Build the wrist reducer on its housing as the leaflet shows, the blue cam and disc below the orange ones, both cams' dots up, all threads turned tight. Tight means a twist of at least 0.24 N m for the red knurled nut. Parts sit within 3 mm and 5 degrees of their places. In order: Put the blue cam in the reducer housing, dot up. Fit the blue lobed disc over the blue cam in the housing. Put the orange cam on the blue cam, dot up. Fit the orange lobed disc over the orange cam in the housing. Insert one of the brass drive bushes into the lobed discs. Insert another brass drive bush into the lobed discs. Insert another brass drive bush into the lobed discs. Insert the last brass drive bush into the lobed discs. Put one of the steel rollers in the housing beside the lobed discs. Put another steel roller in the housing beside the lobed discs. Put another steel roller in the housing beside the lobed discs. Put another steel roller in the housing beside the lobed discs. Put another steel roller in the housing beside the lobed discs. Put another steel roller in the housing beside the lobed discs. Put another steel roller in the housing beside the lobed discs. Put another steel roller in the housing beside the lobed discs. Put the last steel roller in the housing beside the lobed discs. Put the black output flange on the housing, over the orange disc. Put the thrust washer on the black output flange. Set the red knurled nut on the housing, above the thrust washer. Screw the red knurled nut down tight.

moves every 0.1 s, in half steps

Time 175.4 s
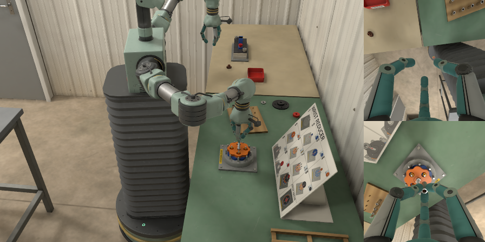C535 R556732549500600500401500488008t500488646i510506647m489507647e504664501 L537688700500600500524500403045t500531647i527485647m473485647e498628759

R491544457
R494554473
R495558484
R496558492
R497544497
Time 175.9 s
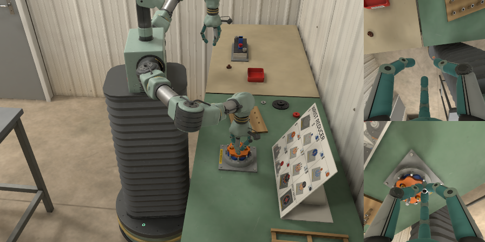C535 R555745542500600500401500487008t500488646i510506647m489507647e501669499 L537688700500600500524500403045t500531647i527485647m473485647e498628759

R497524501500498500500
hold
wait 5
R497496503
hold
hold
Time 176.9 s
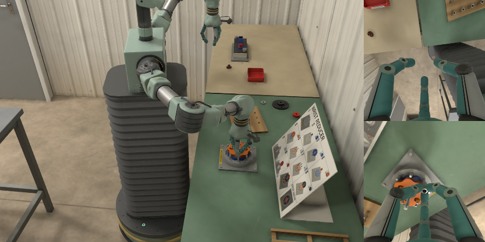C535 R554747542500600500401500486008t500488646i510506647m489507647e501670499 L537688700500600500524500403045t500531647i527485647m473485647e498628759

hold
hold
R500500500499500502500
R500502500
R500506500
R497510501t500510495m514491491
